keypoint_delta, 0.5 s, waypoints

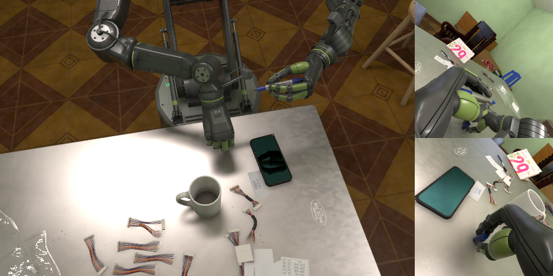R 13 911 526, 0 100 1, 26 1 -97, 10, tips 15 33 125, 24 57 126, 6 58 125, -10 40 66, -21 39 59. L 134 718 571, -98 10 -17, -17 1 98, 6, tips 15 -36 124, 24 -56 125, 6 -58 125, -10 -43 56, -22 -42 51. Camera 1689, -3 86 51, 100 4 0

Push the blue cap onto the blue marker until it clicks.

R500500500502500491497500509t500508497i499496498m500495499r500500497l500500498 L500500500501500494499500505t500490497i499504499m500506498r500500500l500500500
